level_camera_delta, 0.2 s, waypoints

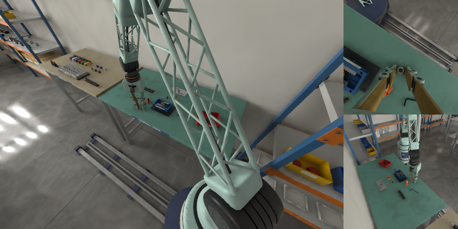R -243 660 689, 0 100 0, -99 0 12, 34. Base. Head -21 48. Camera 686, 0 74 67, 100 0 0

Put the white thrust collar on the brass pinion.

R500500500500500500485 B500500500
